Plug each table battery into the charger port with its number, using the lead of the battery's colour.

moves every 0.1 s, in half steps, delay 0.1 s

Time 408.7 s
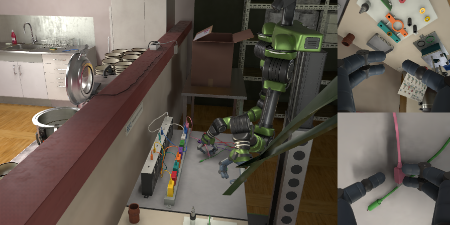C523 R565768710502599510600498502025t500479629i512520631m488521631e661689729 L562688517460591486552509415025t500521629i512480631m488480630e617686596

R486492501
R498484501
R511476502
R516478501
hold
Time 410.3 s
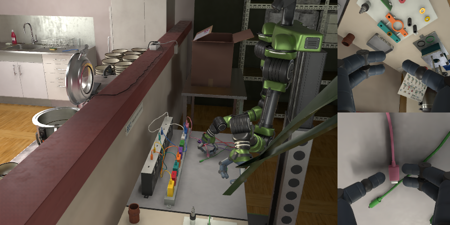C523 R568769710503600501600497497025t500479629i512520631m488521631e664689729 L562688517460591486552509415025t500521629i512480631m488480630e617686596

R501522502
R501514502
hold
hold
Rt500503501i500496500m500496500
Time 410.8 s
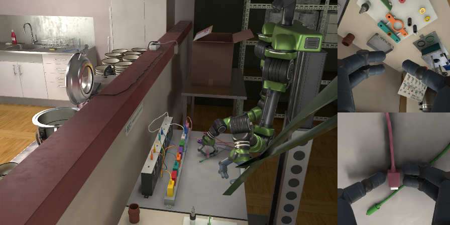C523 R567773710503600499600497497024t500479629i512520631m488521631e663689728 L562688517460591486552509415025t500521629i512480631m488480630e617686596

Rt500504501i500495500m500495500
Rt500504501i500495500m500495500
Rt500504501i500495500m500495500
Ri500495500m500495500
Rt500501500i500499500m500499500
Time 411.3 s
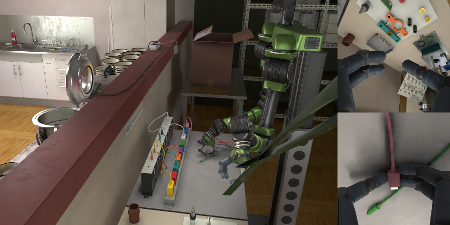C523 R567773710502600499600498497014t500484630i512515631m488515631e663689728 L562688517460591486552509415025t500521629i512480631m488480630e617686596

Rt500506496i500496497m500496497
Rt500512491i500491494m500491494
Rt500516489i500488493m500488493
Rt500513492i500489494m500490495
Rm500489494
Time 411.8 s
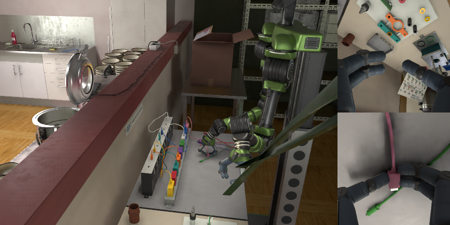C523 R568773710503600500600497497011t500486626i512514630m488514630e663689728 L562688517461591486552509415025t500521629i512480631m488480630e617686596

Rt500512493i500487493m500488493
hold
Rt500512494
hold
R502488503497504500500
R502464503489510498500
R499436506475526496500
R496416505454544491500
R490404507437560488500
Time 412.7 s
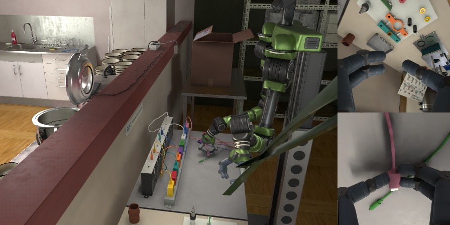C523 R568769710504600494600496492011t500486627i512514630m488514630e665689728 L562688517461591486552509415025t500521629i512480631m488480630e617686596

R483396510429568487500
R474392511425570485500
R466390515422568484500
R457390516422566484500
R450390519421562483500
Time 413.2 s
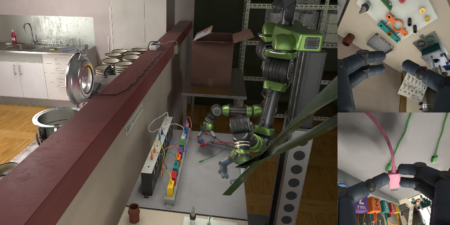C523 R563746711497582443583470453011t500486627i512514630m488514630e664689723 L562688517460591486552509415025t500521629i512480631m488480630e617686596

R445392522420558481500
R437394526417556481500
R431398530417554481500
R424400535416554479500t500512495i500486492m500487493
R418400540413552479500
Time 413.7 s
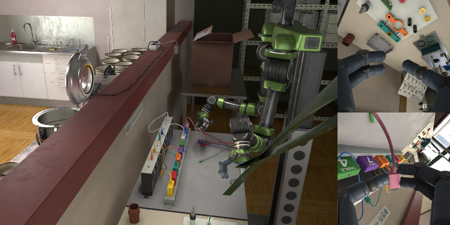C523 R549723715474540412556432452011t500486627i512514630m488514630e653690724 L562688517460591486552509415025t500521629i512480631m488480630e617686596

R414400545412550477500
R411400547412546477500
R410398550410546478500
R411400551410544478500
R414404552409544479500
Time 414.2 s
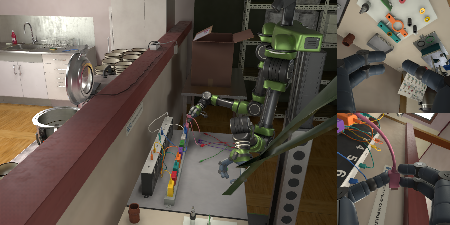C523 R530701724446491416532406489011t500486628i512514631m488514630e642689729 L562688517460591486552509415025t500521629i512480631m488480630e617686596

R417414552408540478500
R420430553406540476500
R422454556404538473500
R424482559405536470500
R428518561405534464500
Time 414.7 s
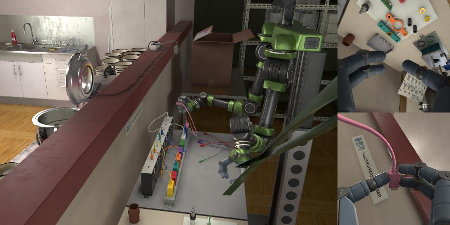C523 R512685735422458454520413544011t500486628i512514631m488514630e637689732 L562688517460591486552509415025t500521629i512480631m488480630e617686596

R431556562408534461500
R439590559410534457500
R447614553416534455500t500511494i500486490
R457628546417532454500
R466636539418532455500
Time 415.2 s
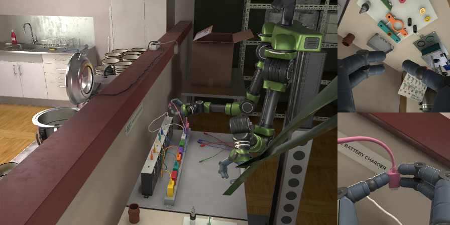C523 R498700749405469500517451585011t500486628i512514630m488514630e632688732 L562688517460591486552509415025t500521629i512480631m488480630e617686596

R475628530421532458500
R482606523428528465500
R491574514447522474500
R496540508468512486500
hold
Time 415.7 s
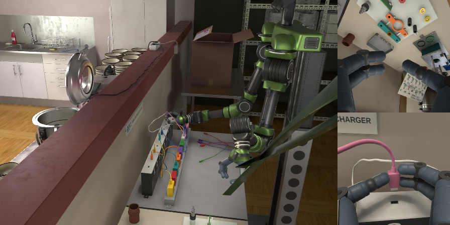C523 R493722754404499526526490596011t500486628i512514630m488514630e628687732 L562688517460591486552509415025t500521629i512480631m488480630e617686596

R501504502496502498500
R503498500
hold
hold
hold
